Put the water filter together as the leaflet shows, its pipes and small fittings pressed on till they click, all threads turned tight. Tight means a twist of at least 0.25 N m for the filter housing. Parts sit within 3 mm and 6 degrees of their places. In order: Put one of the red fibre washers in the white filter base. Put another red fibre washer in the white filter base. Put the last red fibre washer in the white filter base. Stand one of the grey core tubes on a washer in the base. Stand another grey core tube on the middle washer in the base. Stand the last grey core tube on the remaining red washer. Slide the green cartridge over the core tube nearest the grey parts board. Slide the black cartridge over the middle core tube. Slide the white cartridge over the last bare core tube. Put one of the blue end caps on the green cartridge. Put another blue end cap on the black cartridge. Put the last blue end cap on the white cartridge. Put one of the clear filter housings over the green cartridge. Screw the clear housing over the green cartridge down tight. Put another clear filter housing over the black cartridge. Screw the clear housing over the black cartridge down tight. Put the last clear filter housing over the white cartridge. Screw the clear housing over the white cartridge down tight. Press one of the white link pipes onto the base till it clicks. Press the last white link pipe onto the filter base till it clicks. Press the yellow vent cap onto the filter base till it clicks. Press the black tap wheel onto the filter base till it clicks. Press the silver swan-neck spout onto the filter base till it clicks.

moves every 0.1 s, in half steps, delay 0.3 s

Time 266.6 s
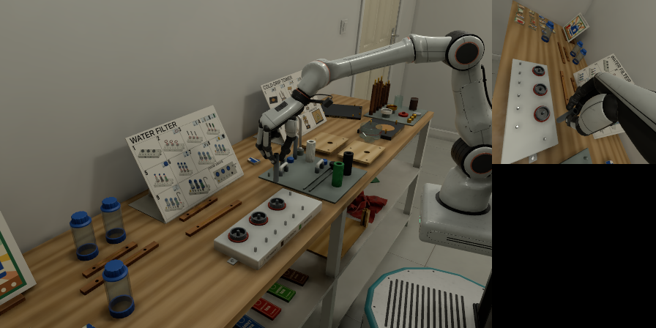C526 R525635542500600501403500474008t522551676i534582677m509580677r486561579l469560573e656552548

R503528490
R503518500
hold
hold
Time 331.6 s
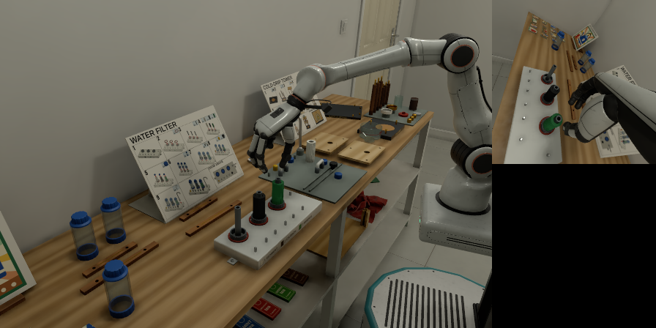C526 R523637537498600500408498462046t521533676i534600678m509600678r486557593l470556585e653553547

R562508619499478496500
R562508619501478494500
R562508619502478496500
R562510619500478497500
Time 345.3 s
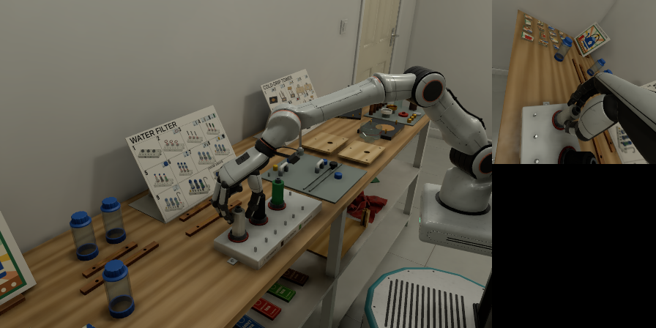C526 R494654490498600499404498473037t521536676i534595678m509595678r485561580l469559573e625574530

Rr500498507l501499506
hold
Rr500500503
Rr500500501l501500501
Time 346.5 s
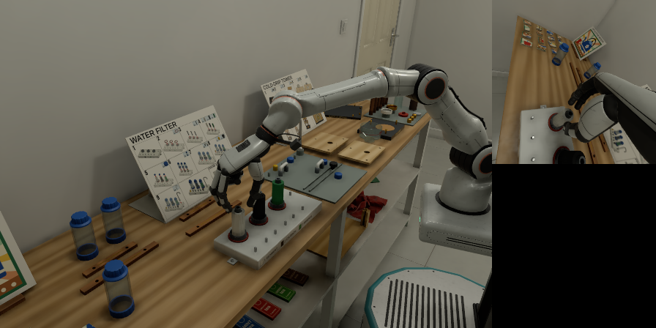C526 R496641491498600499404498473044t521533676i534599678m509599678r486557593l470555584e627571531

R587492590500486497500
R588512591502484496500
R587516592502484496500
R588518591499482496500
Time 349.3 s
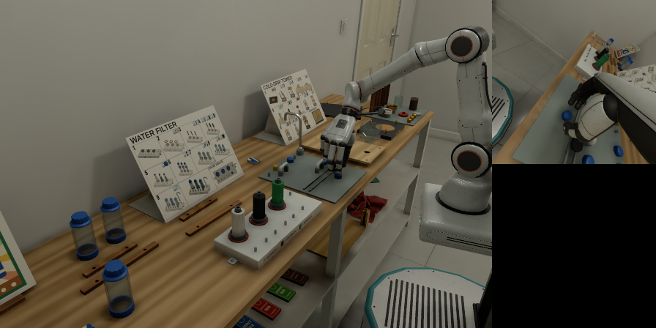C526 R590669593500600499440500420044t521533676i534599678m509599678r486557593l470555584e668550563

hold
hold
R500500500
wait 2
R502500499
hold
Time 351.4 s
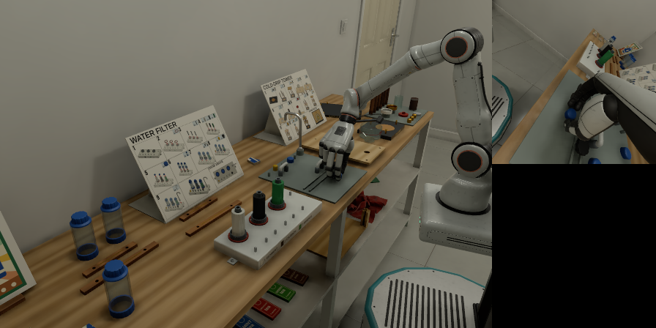C526 R589675592500600500440500420035t521539676i534595678m509595678r486557593l470556584e666551565

Ri500495500m500495500
Rt500501499i500499499m500499499
Rt501507498i499497499m500497498r500500498l500500499
Rt501513496i499495498m500494497r500500496l501500496
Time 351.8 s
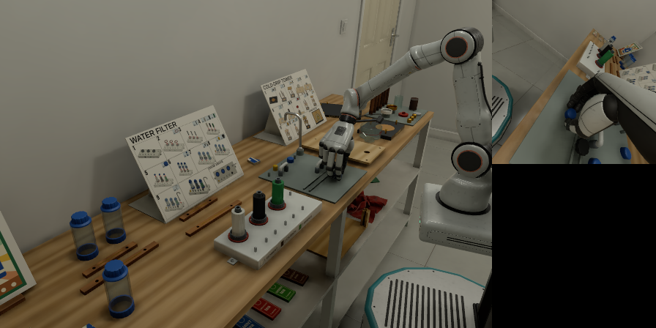C526 R589675592500600500440500420024t521543677i534588678m509589679r486557594l470556585e666551565

Rt502516495i499493498m499493497r500500496
Rt501515496r500500496l501501496
Rm499492497r500500496l501501496
Ri498493498r500500496
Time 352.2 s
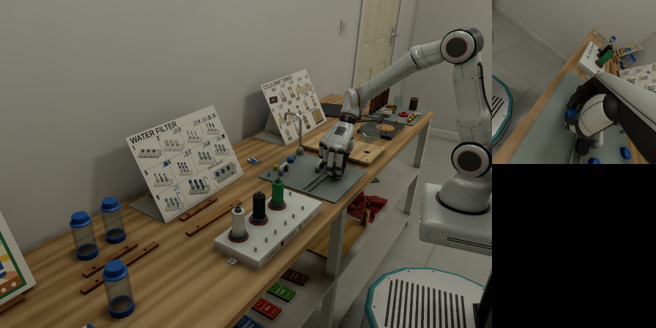C526 R589675592500600500440500420023t521544676i534587678m509588678r486557592l470556583e666551565

Rr500501496l500501497
Rr500501496l500501497
R500496500
R500484500r499501496l500501497
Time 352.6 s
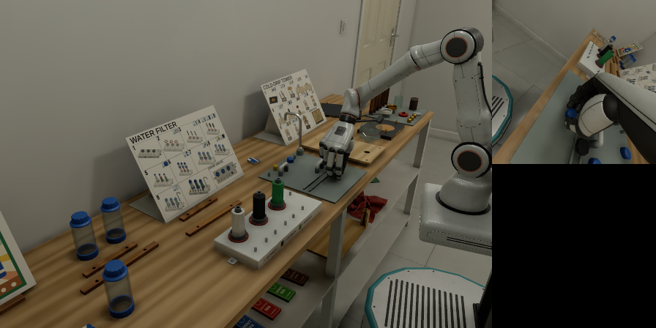C526 R589675592500600500440500420021t521545676i534587678m508588678r486557587l470557578e666551565

R496468495
R484454482500504500500
R466448466500508500500r500502498l500501498
R444448444500514500500
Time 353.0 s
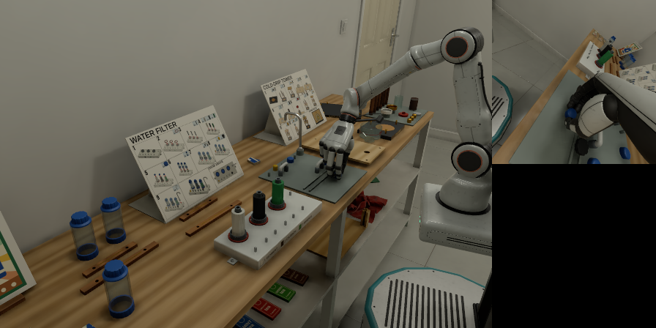C526 R589674592500600500440500420021t521545676i533587678m508588678r486558583l470558575e666551564

R428452429500520500500
R418450420500524500500
R415448416500528503500
R414448415500530503500
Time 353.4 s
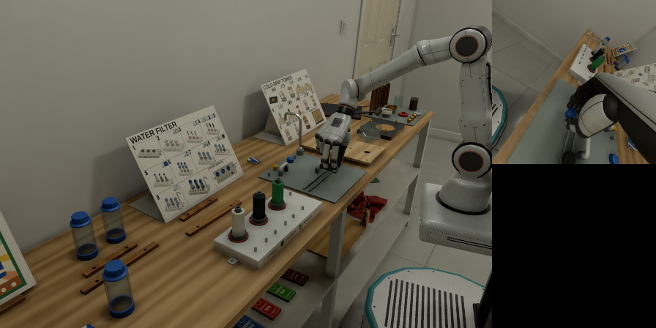C526 R582664585500600500435500424021t521545676i533587678m508588678r486560580l469559572e669549558

R414448415499532506500
R413446413499532506500
R414448415499530506500
R414450415499528506500t500513497m501493498r499501500
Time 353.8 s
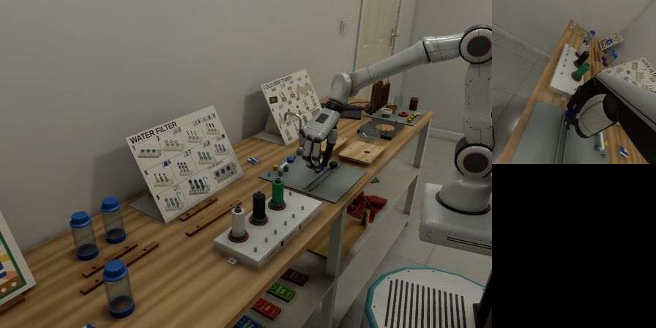C526 R564654567502600501421502439021t521545676i533587678m508588678r486560579l469559572e671548552

R416450418498526504500
R425454426498522504500
R433462433499518506500
R446484446501514504500
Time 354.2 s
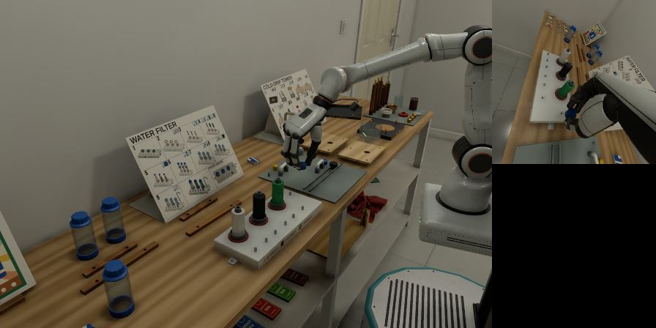C526 R545643548502600500409502458021t521545676i533587678m508588678r486560579l469559572e669549548

R458504459500508503500
R476522478500504503500
R494528495
R501520502
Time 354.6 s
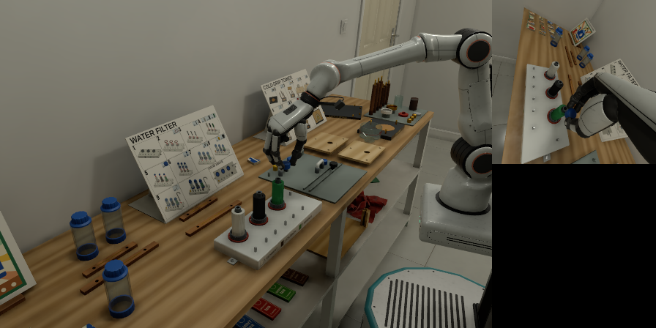C526 R531635534501600500404501472021t521545676i533587678m509588678r485561580l469559572e661550546

hold
hold
hold
hold
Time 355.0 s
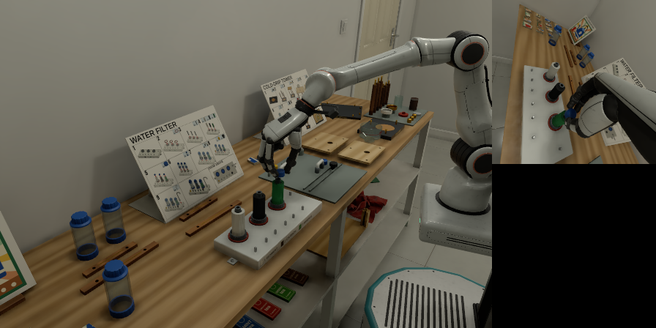C526 R527640531501600500404501473022t521545677i533587678m509588678r485561580l469559572e657552545

hold
R504496502
hold
hold
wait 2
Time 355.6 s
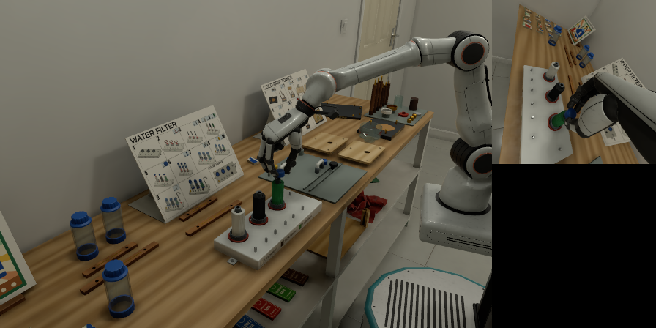C526 R527640531500600500404500473022t521545677i533587678m509588678r485561580l469559572e657551545

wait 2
R501500502
R500504500
R498506501
R498508501
R498508501
R498508501
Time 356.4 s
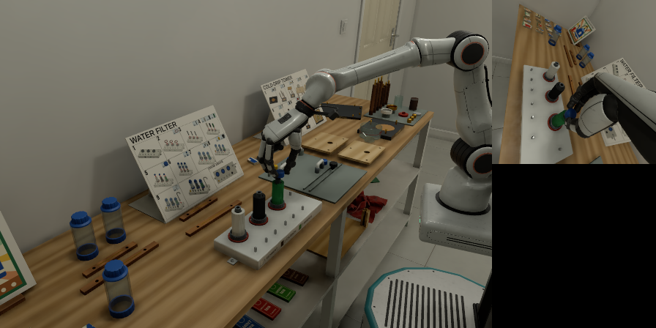C526 R527641531500600500404500473022t521545677i533587678m509588678r485561580l469559572e657552545

R498506504
R498506504
R501506502
R503508500
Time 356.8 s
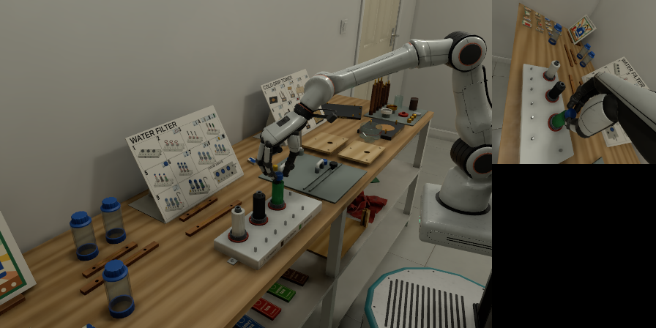C526 R526643531500600500404500473022t521545677i533587678m509588678r485561580l469559572e656552545

R506508501
R504508502
R503506500
hold
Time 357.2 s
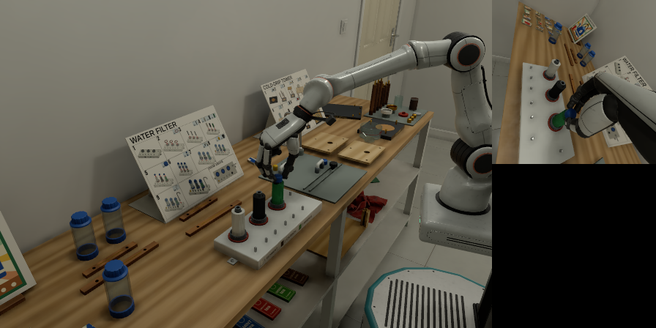C526 R526645531500600500404500473022t521545677i533587678m509588678r485561580l469559572e655552545

hold
R503498500
hold
hold
hold
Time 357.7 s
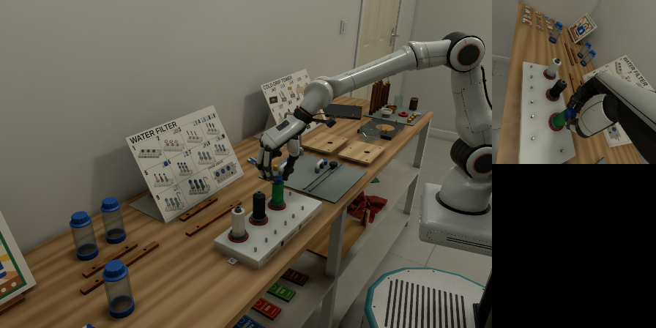C526 R526646531500600500404500473022t521545677i533587678m509588678r485561580l469559572e655552545

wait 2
Rt500507498i500497499m499496498
Rt500501500i500499500m500499500
Rt500499500i500501500m500501500
Rt500499500i500502500m501502500
Rt500498500i500503500m500503500
Rt500498500i500503500m500503500
Rt500494500i500506500m500506500r500500504l501498505
Rt500496500m500504500r500498505
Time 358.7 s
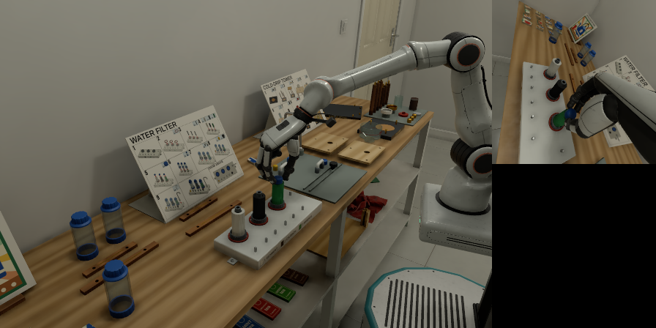C526 R526646531500600500404500473026t521543677i534589678m509590678r485561580l469559572e655553545

Rr500497510l501497508
Rt501500500l500499505
Rr500500505l500500504
Rr500500503l501500502
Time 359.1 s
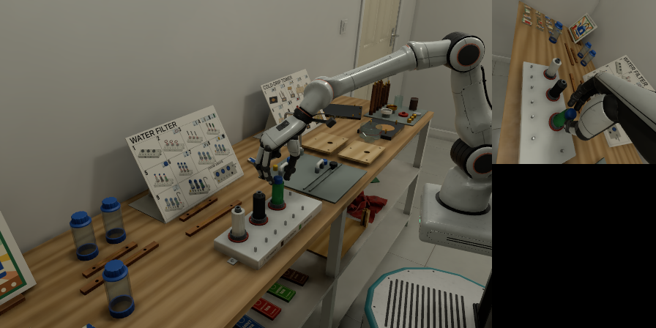C526 R526646531500600500404500473036t521538677i534595678m509595678r486558586l469557577e655553545

Rr500500503l501500502
Rl501500502
Rr500499502l500500502
R502484503t500499500i500501500m500501500
R502462503l501499501
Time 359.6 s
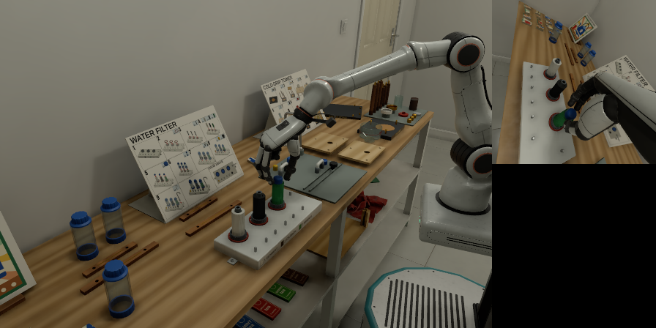C526 R526646531500600500404500473036t521538677i534595678m509595678r486558592l469556582e655553545

R507446515
R513442540500502500500
R518462572500508500500
R526494602500512500500
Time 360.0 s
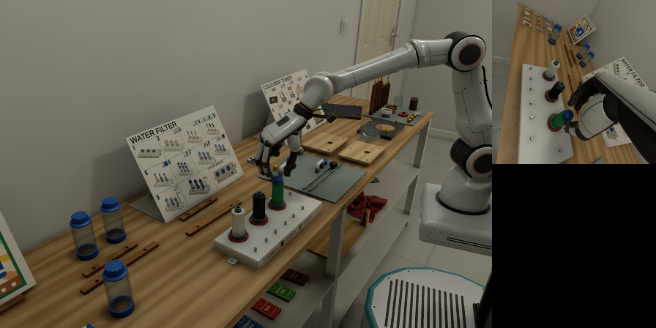C526 R526641531500600500404500473038t521537677i534596678m509596678r486557594l470556584e656552545

R531524618499516498500
R531534622500518500500
R531534618502520499500
R531534618502522499500
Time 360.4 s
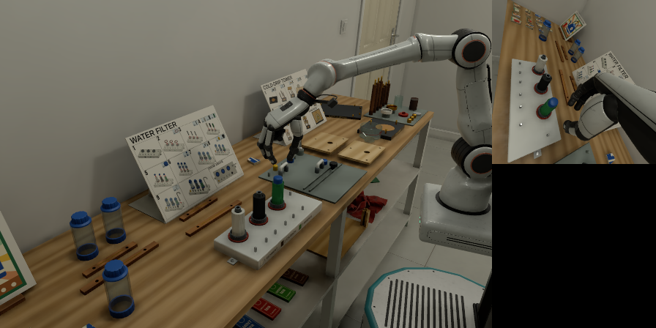C526 R530637549500600500402500480038t521537677i534596678m509596678r486557594l470555584e660551548

R530536621502522499500
R532536620503522500500
R531534618503522500500
R531534618502522499500
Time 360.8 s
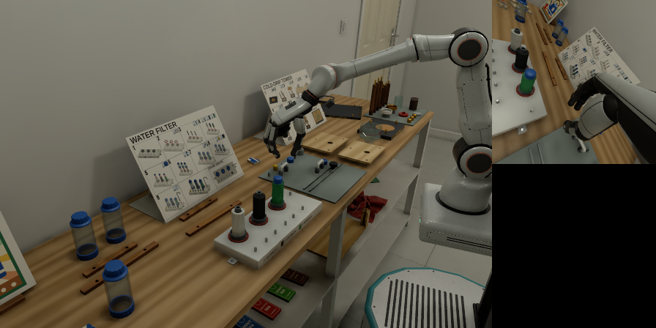C526 R536646578500600499400500497038t521537677i534596678m509596678r486557594l470555584e662551553

R531536618502520499500
R529534616503518500500
R528534608504516499500
R525530594504514499500
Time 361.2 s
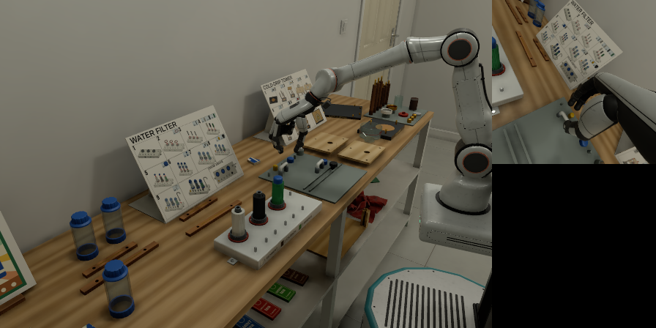C526 R541652600500600498401500511038t521537677i534596678m509596678r486557594l470555584e661552558

R520532575503510500500
R514540555503508500500
R509542531
R504538512
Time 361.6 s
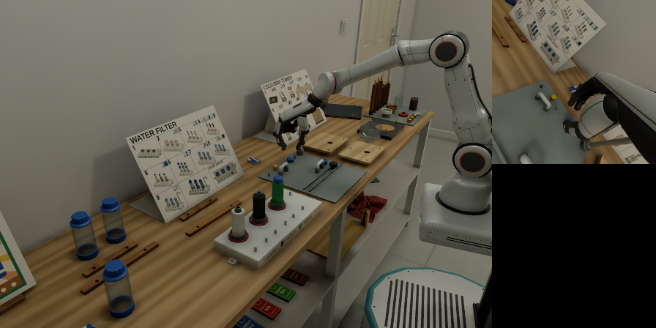C526 R547661625500600499403500523038t521537677i534596678m509596678r486557594l470555584e656555567

R501524502
R502508499
hold
hold
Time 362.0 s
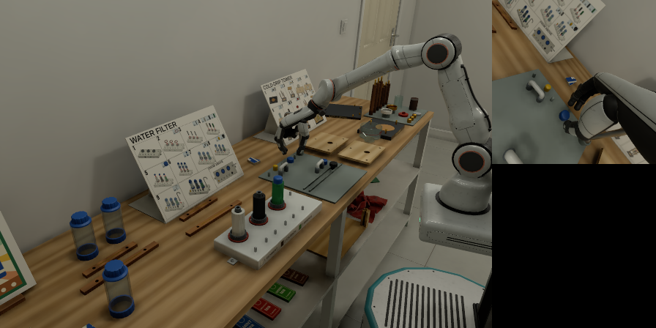C526 R547669629500600500403500525038t521537677i534596678m509596678r486557594l470555584e653557571

hold
hold
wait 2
R500500497
hold
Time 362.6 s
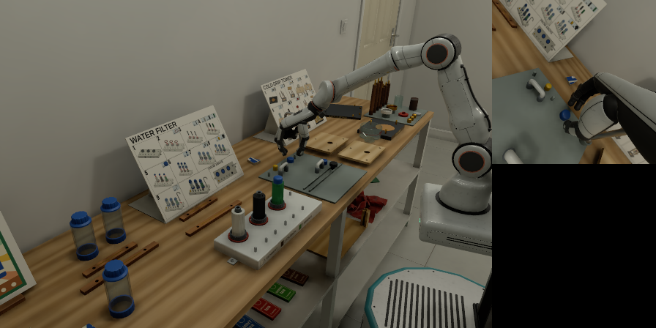C526 R548669629500600500403500525038t521537677i534596678m509596678r486557594l470555584e654557570

hold
hold
R498512497
R495524494
R497530492
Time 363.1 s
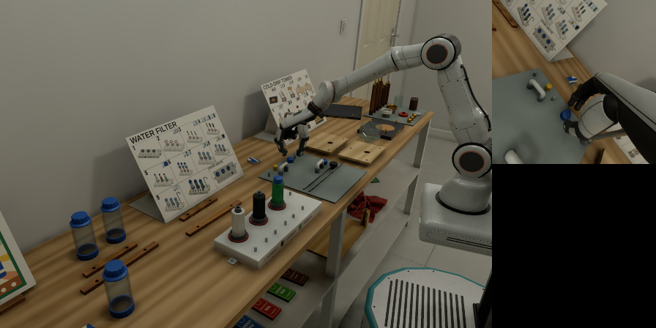C526 R547669629500600500403500525038t521537677i534596678m509596678r486557594l470555584e653557570

R500522497
R503510500
R503502500
hold
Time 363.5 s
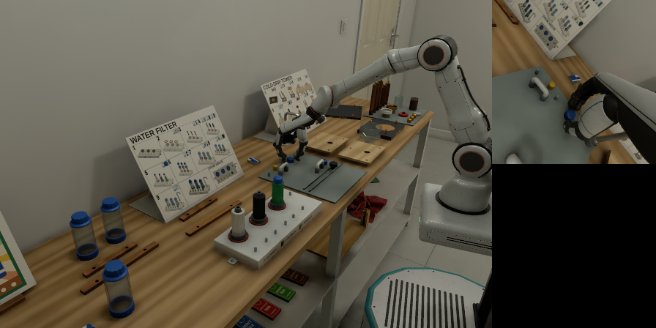C526 R546674628500600500403500525038t521537677i534596678m509596678r486557594l470555584e651558571

hold
Rt500506500i500495500m500494500
hold
Rt500506500i500495500m500494500
Rt500505500i500495500m500494500
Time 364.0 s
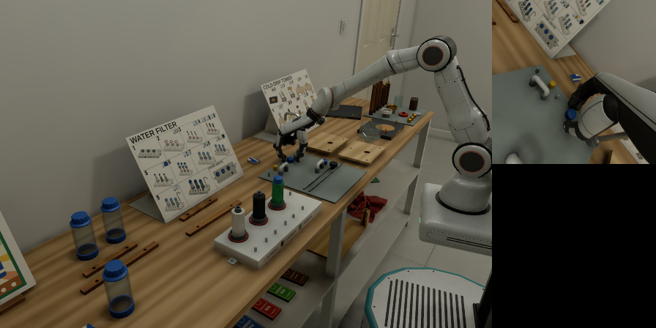C526 R547675628500600500403500525038t521537677i534596678m509596678r486557594l470555584e651559572

Rt500505500i500495500m500494500
Rt500500499i500495500m500499499
Rt500500499i500495500
Rt500507498i499499499m499495498
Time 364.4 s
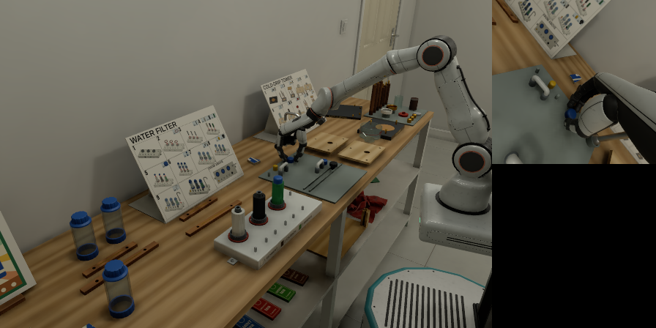C526 R547675628500600500403500525024t522544677i534589678m509589679r486557594l470555584e651559572

Rt501513497i499498498m499493498r500501496l500501497
Rt501515497i499497498m500493498r500500496l501500496
Rt501513497i499495499m500493498r500500496l501501496
Rr500500496l501501496
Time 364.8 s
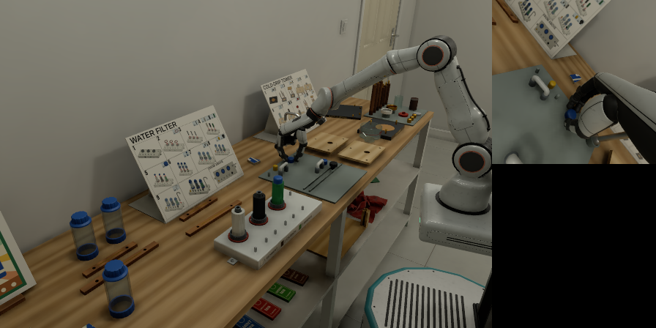C526 R547675628500600500403500525022t522544677i534587678m509588678r486557593l470556584e651559572

Rt500512497m499492497r500500496
Rr500501496l500501497
Rm500492497r500501496l500501497
R502492499
